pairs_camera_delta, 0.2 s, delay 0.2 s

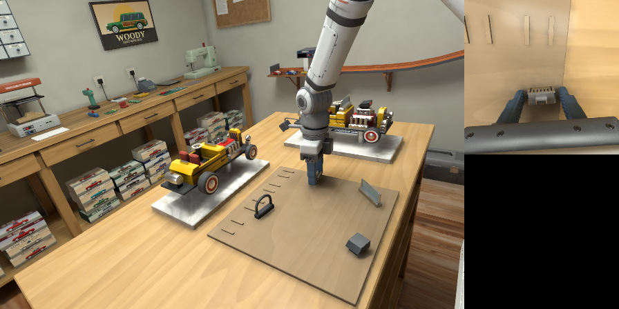R 240 59 780, 15 89 43, 52 -44 73, 56. Camera 451, -15 -89 -43

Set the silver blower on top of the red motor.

position x=+1 y=+0 z=-1 grip=-45
